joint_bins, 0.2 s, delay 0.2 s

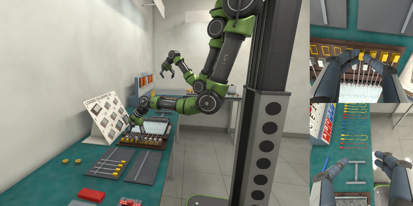R joints 35 9 128 0 -87 126, 446 -562 370, -1 -63 -78, -100 -7 7, 62, tips 0 -40 146, 12 39 146, -12 39 147. L joints -22 7 81 -18 -52 -151, 546 62 48, 0 0 -100, 100 1 0, 7, tips 0 12 145, 12 -12 146, -12 -12 146. Torso joints 749. Base. Camera 258 905 481, 20 -95 -24, -98 -20 0

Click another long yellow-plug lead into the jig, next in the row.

128 128 128 128 128 128 126 128 128 128 128 128 128 128 128 128 128 129 127 128 129 128 0 128 128 128 128 128 128 128 128 128 128 128 128 128
